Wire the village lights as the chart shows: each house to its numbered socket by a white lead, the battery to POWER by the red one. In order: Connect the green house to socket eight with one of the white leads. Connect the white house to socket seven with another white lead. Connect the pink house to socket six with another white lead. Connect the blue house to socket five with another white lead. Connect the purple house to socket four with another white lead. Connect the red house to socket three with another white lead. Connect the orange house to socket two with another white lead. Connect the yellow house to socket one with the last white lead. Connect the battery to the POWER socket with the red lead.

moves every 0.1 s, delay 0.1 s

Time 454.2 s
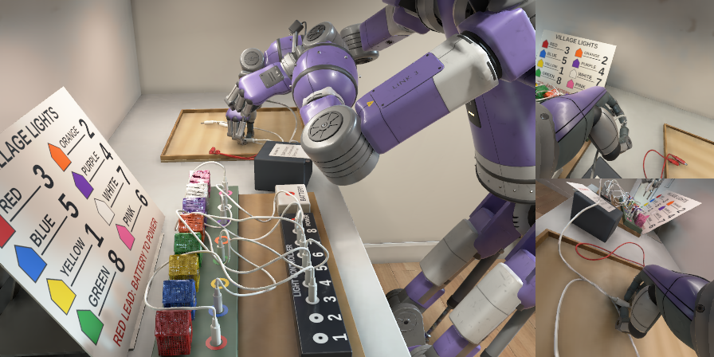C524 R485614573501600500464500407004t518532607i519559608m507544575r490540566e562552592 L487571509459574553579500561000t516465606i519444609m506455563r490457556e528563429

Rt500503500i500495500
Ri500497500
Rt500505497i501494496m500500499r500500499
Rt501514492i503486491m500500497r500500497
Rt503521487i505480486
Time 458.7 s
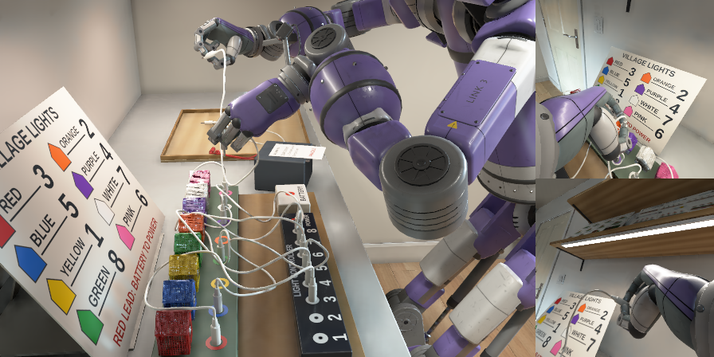C524 R469544502455548425437423489000t518536605i519555608m507545563r490543556e555535596 L482566443443573538554498584000t516465606i519444609m506455563r490457556e546559381

R500507479491506492500 L499508489
R501515468488507485500 L499515484500498500500
R503524455485509478500 L499522479499497501500
R507533448487509473500e462517467 L498527477499497501500e521499483
R511537448491507470500e463515464 L499530480
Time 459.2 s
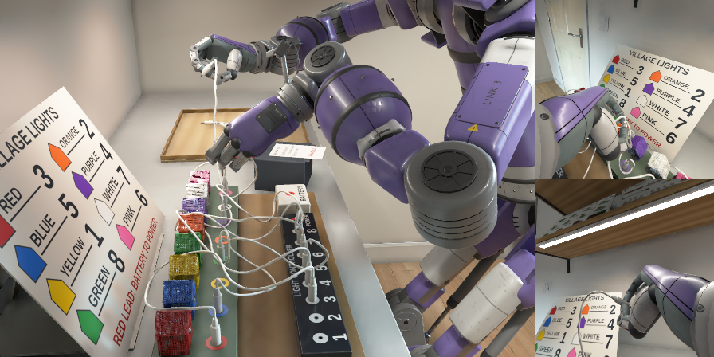C524 R469550488456543421421440511000t518536605i519555608m507545563r490543556e544540588 L481573435442573535551500586000t516465606i519444609m506455563r490457556e553560376

R515537452495503470500e467510465 L499531487500499500500
R518538453498501470500e469507463 L500533493500499500500
R518533459501500473500e473503466 L500529497
R516528464502499477500e477501469 L500523499
R510517480502499486500e487500482 L500513501
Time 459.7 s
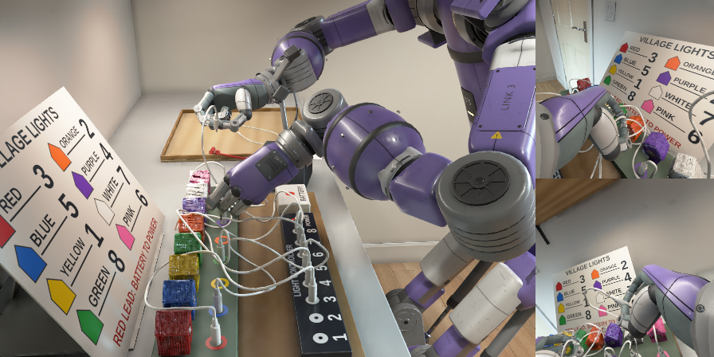C524 R478570463476554419403488520000t518536606i519555608m507545563r490543556e528545570 L481589429441573533549500587000t516465606i519444609m506455563r490457556e561561372

R504506492
R501500500
hold
hold
hold
L499499497
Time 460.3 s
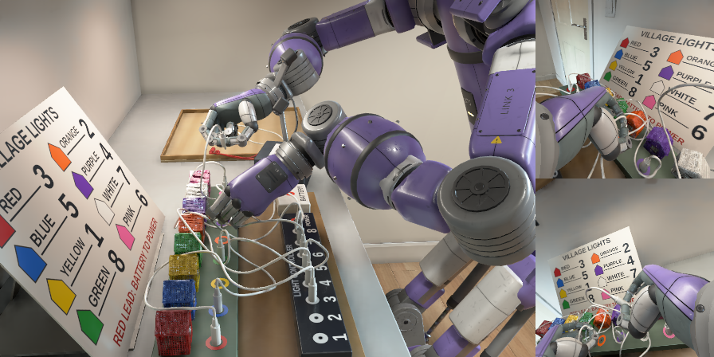C524 R481574457484558420402500520000t518536605i519555608m507545563r490543556e524545565 L481592429441573533549500587000t516465606i519444609m506455563r490457556e562562373

L498500495501500499500
L498503494
L498506496501500499500
L500508499
L501508502
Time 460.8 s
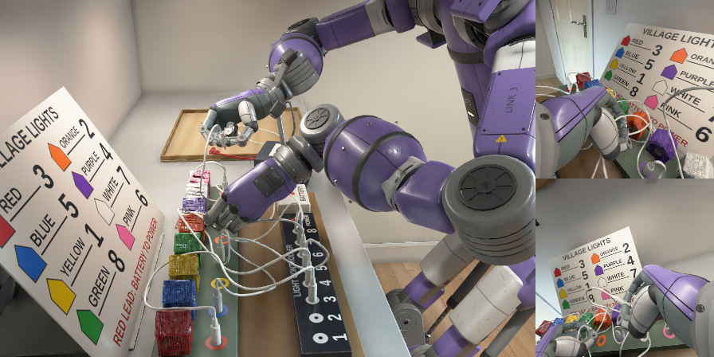C524 R481574457484558420402500520000t518536605i519555608m507545563r490543556e524545565 L480594427441574534548498587000t516465606i519444609m506455563r490457556e563562372

L502506505
L502502505
L502500503
hold
hold
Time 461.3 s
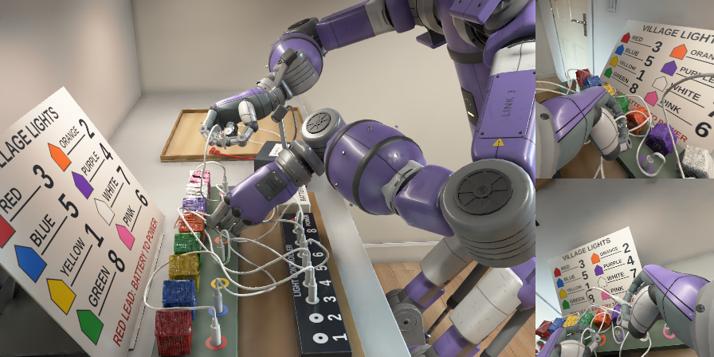C524 R481574458484558420402500520000t518536605i519555608m507545563r490543556e524545565 L481595429441574534549498587000t516465606i519444609m506455563r490457556e563563373

hold
L500502501501500500500
L500504501
L500505501
L500505501
L500504500
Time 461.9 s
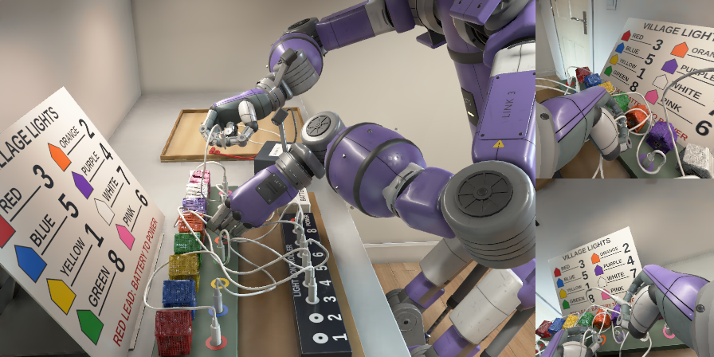C524 R481574457484558420402500520000t518536605i519555608m507545563r490543556e524545565 L481597429441573534549498587000t516465606i519444609m506455563r490457556e563564373

L500504500
hold
hold
hold
L500505500
L501508500
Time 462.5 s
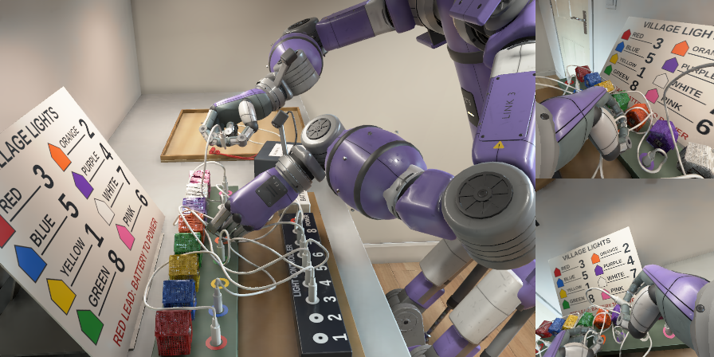C524 R481574457484558420402499520000t518536605i519555608m507545563r490543556e524545565 L481598429441573535549498587000t516465606i519444609m506455563r490457556e563564373

L501509500
L501509500
L501509500
L501509500
L500509500
